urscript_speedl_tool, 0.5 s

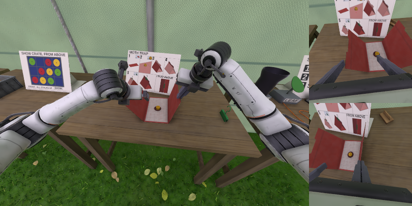R 129 322 419, -16 88 44, 97 23 -10, 1. L -104 332 410, 7 74 67, 100 -4 -5, 128. Base. Head 6 41. Camera 493, 0 66 75, 100 0 0

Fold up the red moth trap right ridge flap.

speedl(in_tool([0.000, 0.000, 0.000, 0.00, 0.00, 0.00]), a=5) # right
rq_move(255) # right
speedl(in_tool([-0.020, 0.100, -0.042, -0.31, 0.18, 0.39]), a=5) # left
rq_move(0) # left
set_base([0.000, 0.000, 0.000])
set_head([0.00, 0.00])
